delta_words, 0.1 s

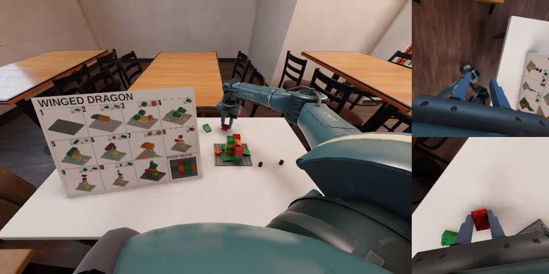R 109 474 589, -1 100 0, 85 1 -53, 31. L -431 258 -10, 0 100 0, 10 0 100, 40. Base. Head -30 44. Camera 504, 0 69 72, 100 0 0

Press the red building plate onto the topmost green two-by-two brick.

R right 2 up 46 near 17 cw 9 close 30 L right 0 B500500500 E500500
